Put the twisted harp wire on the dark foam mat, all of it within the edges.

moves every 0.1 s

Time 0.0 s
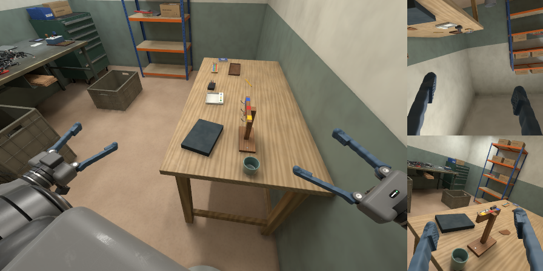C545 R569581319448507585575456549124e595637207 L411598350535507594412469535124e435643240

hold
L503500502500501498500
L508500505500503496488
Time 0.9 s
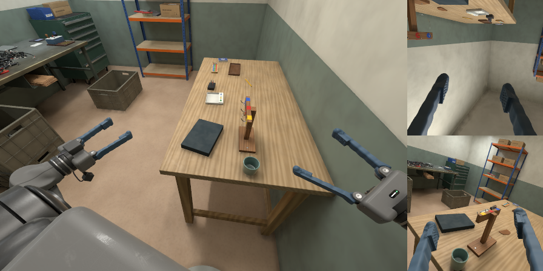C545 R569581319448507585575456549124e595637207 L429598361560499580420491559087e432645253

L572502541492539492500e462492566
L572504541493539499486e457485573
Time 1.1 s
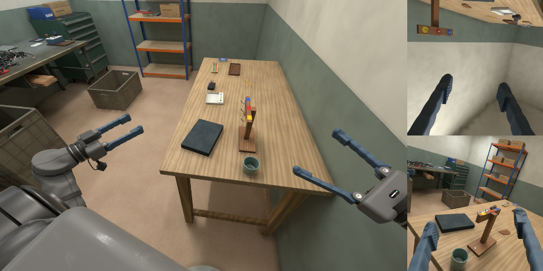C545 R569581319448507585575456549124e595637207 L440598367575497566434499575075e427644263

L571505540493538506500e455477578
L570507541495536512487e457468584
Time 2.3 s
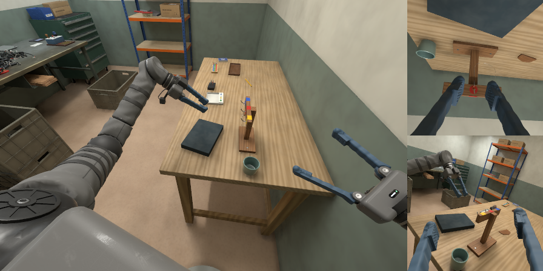C545 R569581319448507585575456549124e595637207 L505608406576565498510492599037e423599338

L566519542508498530500e571444538
L568521540508497528500e575441531
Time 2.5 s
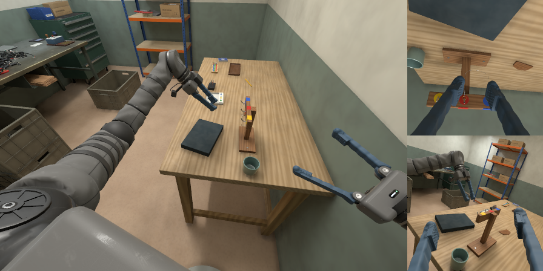C545 R569581319448507585575456549124e595637207 L515611412564577500511491599037e434591344

L565523536508495525500e575443522
L559525530508495522500e576452512
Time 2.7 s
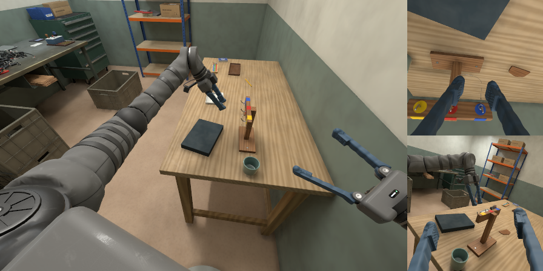C545 R569581319448507585575456549124e595637207 L523614417556583502512490599037e446581349

L547524522507495517500e566464504
L535521514506496512500e550477499
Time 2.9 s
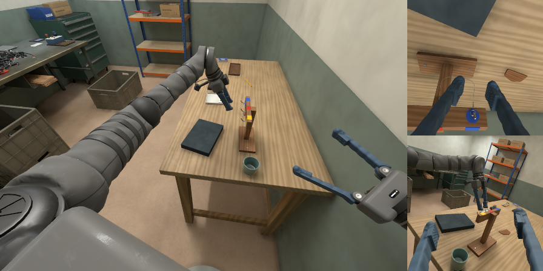C545 R569581319448507585575456549124e595637207 L533619422544590507510487599037e457575350

L522515507504497507500
L512509503
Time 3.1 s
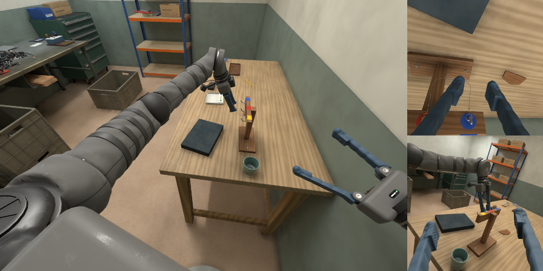C545 R569581319448507585575456549124e595637207 L537622423539592510509485599037e464572349

hold
hold
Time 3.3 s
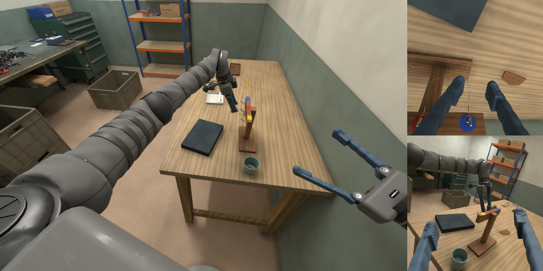C545 R569581319448507585575456549124e595637207 L539623424538592511509485598037e465572349

hold
L501500500
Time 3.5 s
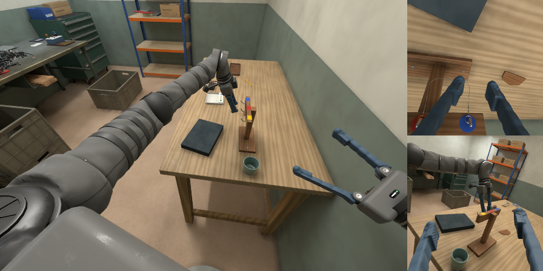C545 R569581319448507585575456549124e595637207 L539623424538592511509484598037e465572349

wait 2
L504505499
L509514498
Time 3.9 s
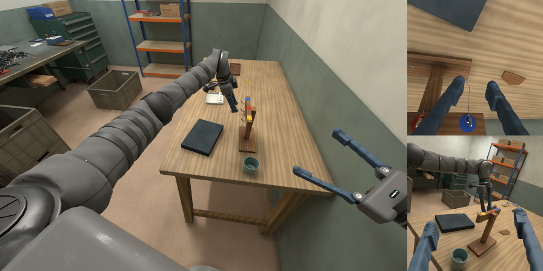C545 R569581319448507585575456549124e595637207 L539623424538592511509484598037e465572349

L515523497
L521529496500500500464
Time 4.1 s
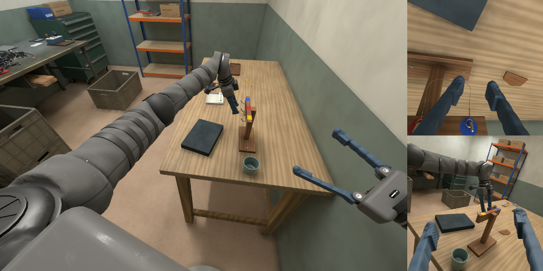C545 R569581319448507585575456549124e595637207 L540625423538592511509484598037e467573349

L522527496
L520522496
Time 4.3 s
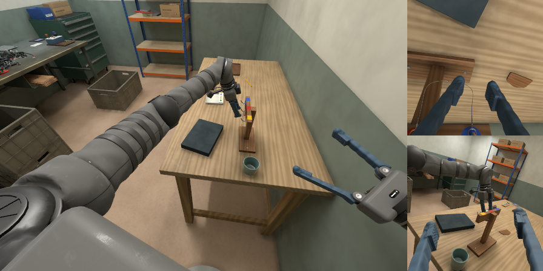C545 R569581319448507585575456549124e595637207 L545631422538592511509485598037e471573347

L514514498
L508507499
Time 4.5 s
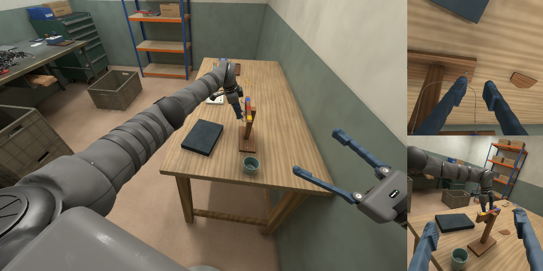C545 R569581319448507585575456549124e595637207 L547634422538592511509485598016e475574346

hold
hold
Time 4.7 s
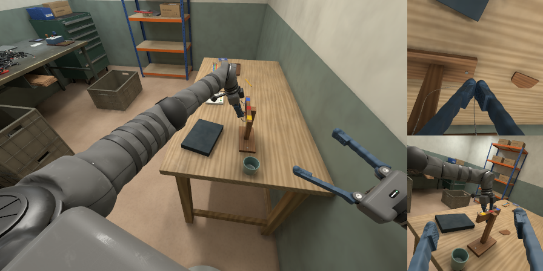C545 R569581319448507585575456549124e595637207 L548634422538592511509484598000e476574346

hold
hold
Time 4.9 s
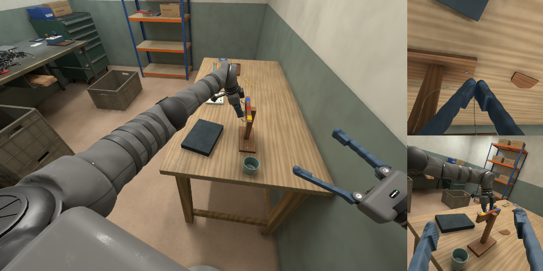C545 R569581319448507585575456549124e595637207 L548634422538592511509484598000e476574346

hold
L491498501
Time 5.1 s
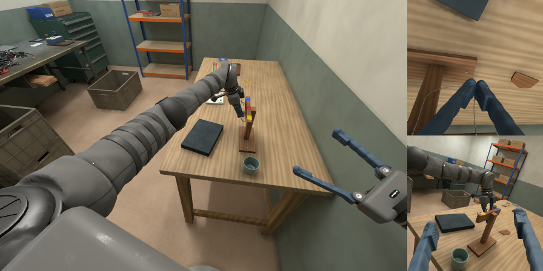C545 R569581319448507585575456549124e595637207 L548634422538592511509484598000e476574346

L482495503
L472491504502501501500
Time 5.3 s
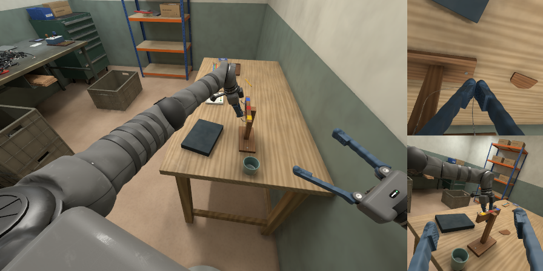C545 R569581319448507585575456549124e595637207 L546634422538592512509484598000e473574347

L468487504503503501500
L468482504505506502500
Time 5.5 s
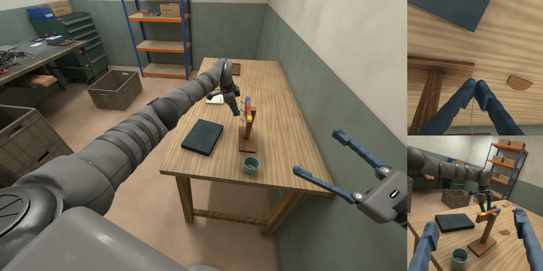C545 R569581319448507585575456549124e595637206 L543632423538592512509483598000e467576348

L469477503507509503500
L473472502509511505500
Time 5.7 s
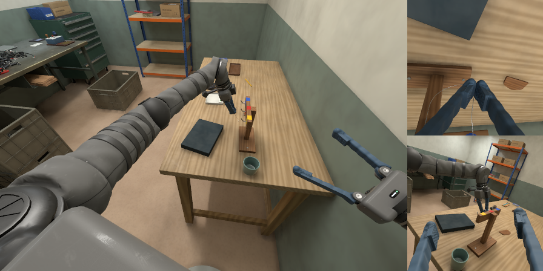C545 R569581319448507585575456549124e595637206 L538630424537592514512481597000e461576349

L476469501511513506500e471493505
L480466501512515507500
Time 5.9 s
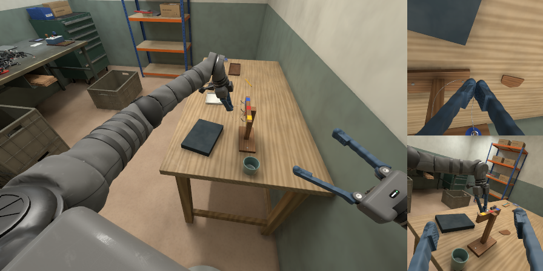C545 R569581319448507585575456549124e595637206 L533624424535592517520474594000e456575350

L483465500512516509500
L485465499512518510500
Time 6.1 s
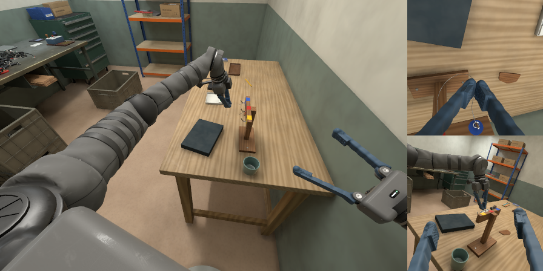C545 R569581319448507585575456549124e595637206 L530619424533592521529469590000e452573351

L486465498512518511500
L486466498511519511500
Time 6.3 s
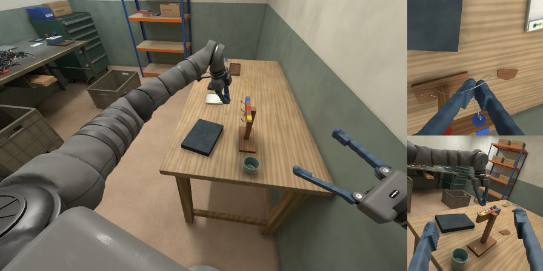C545 R569581319448507585575456549124e595637206 L528613424530592524540465585000e449570351

L486468498511519512500
L483470497510519512500
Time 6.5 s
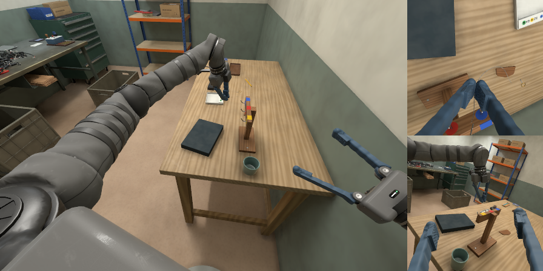C545 R569581319448507585575456549124e595637207 L526609424528592526548463580000e447566352

L481472496509519513500
L477474496508519513500
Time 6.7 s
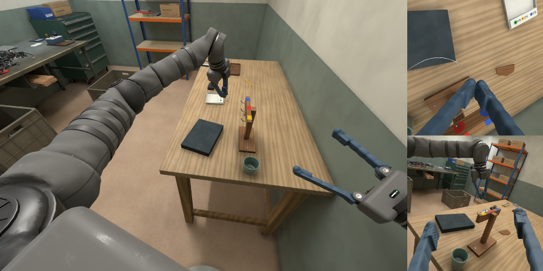C545 R569581319448507585575456549124e595637207 L524605423524593529558462572000e445563352

L475475496507519514500
L472475497507519514500
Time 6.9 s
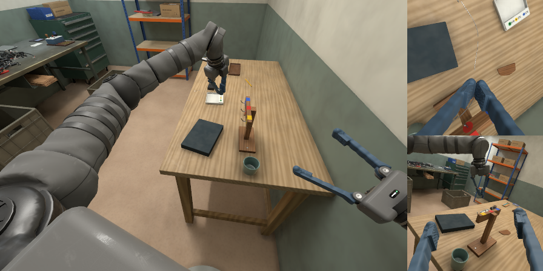C545 R569581319448507585575456549124e595637207 L519600422520593531570464562000e442559353

L469475497506519515500
L467473497505518515500e482478498
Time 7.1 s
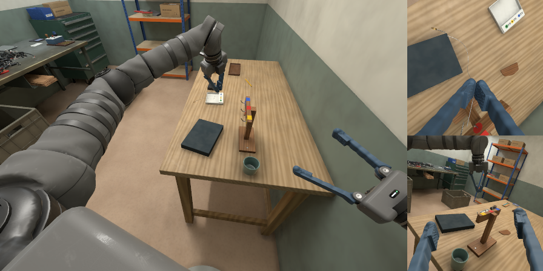C545 R569581319448507585575456549124e595637207 L514596422516593533578467553000e439556352

L466472498504517514500
L465477502503515513500
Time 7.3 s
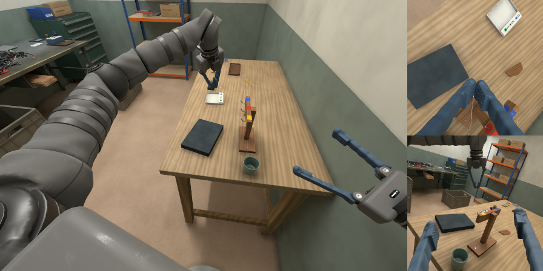C545 R569581319448507585575456549124e595637206 L509591422512593534585473544000e436552352

L465486508502513512500
L468503516501510509500
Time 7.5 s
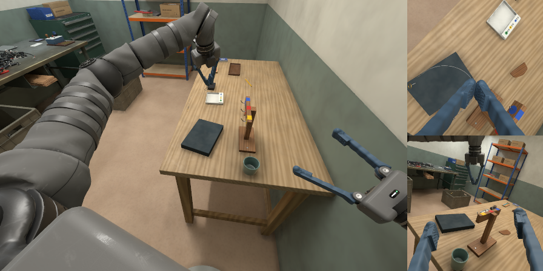C545 R569581319448507585575456549124e595637207 L505589422510593535589476539000e433549352

L474518523
L483533526500503503500
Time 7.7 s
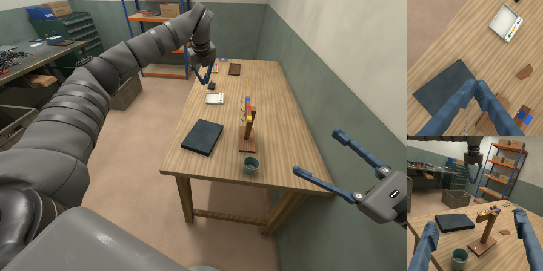C545 R569581319448507585575456549124e595637207 L500589425507593535592481533000e432549352

L491543526
L499550524
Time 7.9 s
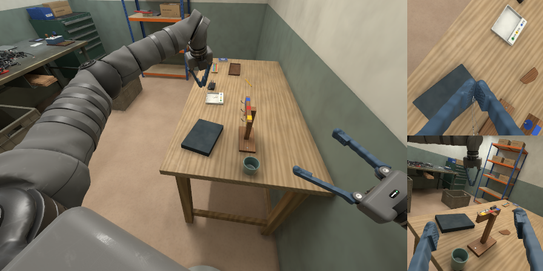C545 R569581319448507585575456549124e595637206 L497594429506594535593482532000e433552352

L503551521
L504545517
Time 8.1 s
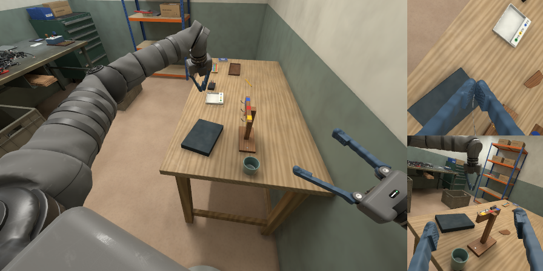C545 R569581319448507585575456549124e595637207 L498604433506594534593483532000e436556352

L504536513
L503522508
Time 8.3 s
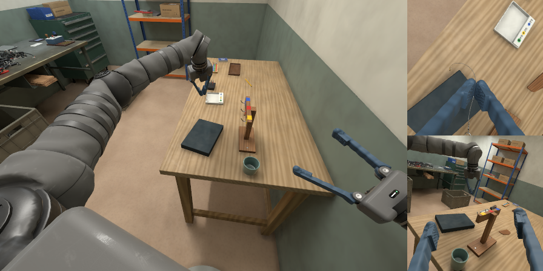C545 R569581319448507585575456549124e595637206 L498610435506594534593483532000e438559352

hold
hold
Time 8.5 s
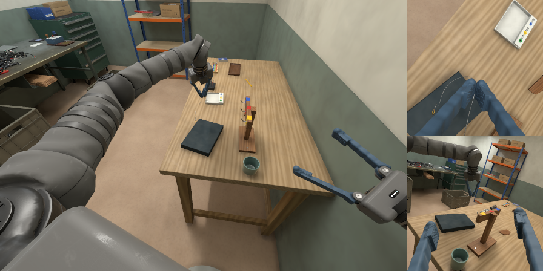C545 R569581319448507585575456549124e595637206 L498612436506594535593483532000e439560352

hold
hold
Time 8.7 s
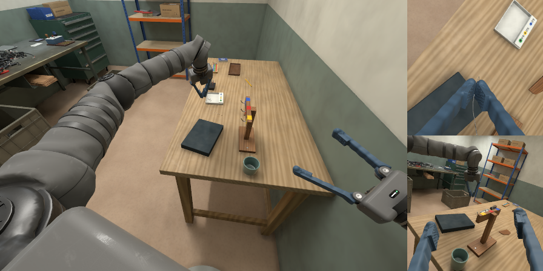C545 R569581319448507585575456549124e595637207 L499613437506594535593482532000e439560352

hold
hold
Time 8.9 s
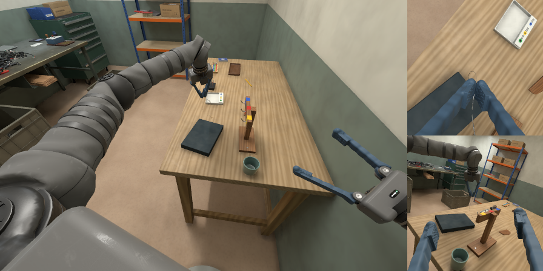C545 R569581319448507585575456549124e595637207 L499613437506594535593482532000e439560352

L500501500
hold
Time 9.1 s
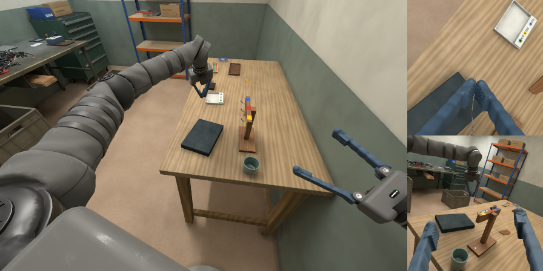C545 R569581319448507585575456549124e595637207 L499613437506594535593482532000e439560352

hold
hold
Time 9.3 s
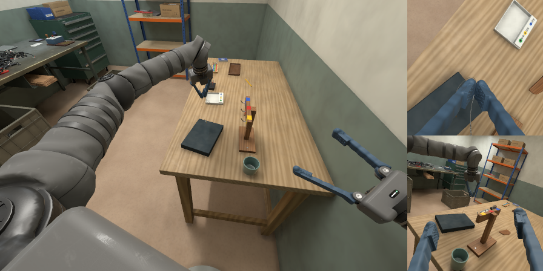C545 R569581319448507585575456549124e595637207 L499613437506594535593482532000e439560352

hold
hold
